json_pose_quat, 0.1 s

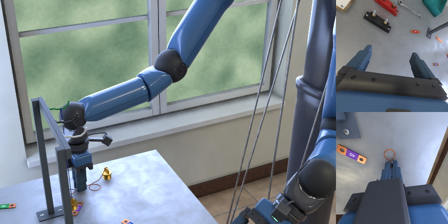R 619 -214 12, 1 0 -100, -1 -100 0, 6. L 513 350 127, 70 -15 -70, 8 -96 28, 94. Base. Camera 1042 890 849, -49 -74 -46, -83 55 -1
{"right": {"position": [0.619, -0.214, 0.012], "rotation": [0.000, 1.000, -0.007, 0.004], "gripper": 0.006}, "left": {"position": [0.513, 0.350, 0.127], "rotation": [0.118, 0.916, 0.093, 0.371], "gripper": 0.094}, "base": [0.000, 0.000, 0.000]}

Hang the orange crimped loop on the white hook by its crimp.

{"right": {"position": [0.618, -0.215, 0.020], "gripper": 0.000}}
